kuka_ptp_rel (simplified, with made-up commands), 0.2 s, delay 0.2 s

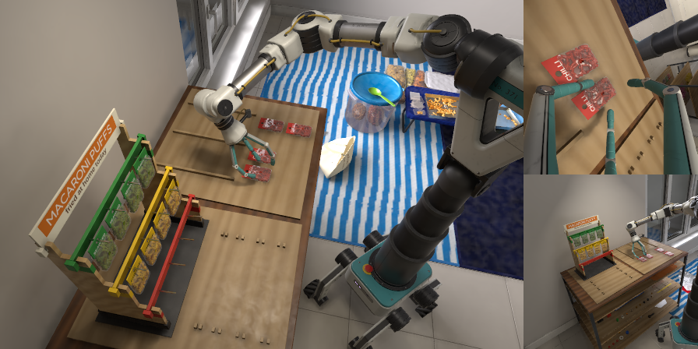R joints 46 69 -62 83 105 -93 -65, 380 -453 65, -40 41 -82, 33 90 29, 75, tips 0 -44 199, 38 22 200, -38 21 200. Torso joints 441. Base. Camera 844 189 1020, -37 -50 -79, -83 55 4

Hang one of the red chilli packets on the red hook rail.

PTP_REL {A1 -0.68, A2 -1.18, A3 -0.18, A4 -1.71, A5 -0.69, A6 0.72, A7 -0.99}
GRIP(63.9)
SET_thumb({thumb_x 0.0, thumb_y 2.0, thumb_z 0.0})
SET_index({index_x -2.0, index_y -2.0, index_z 0.0})
SET_middle({middle_x 2.0, middle_y -1.0, middle_z 0.0})
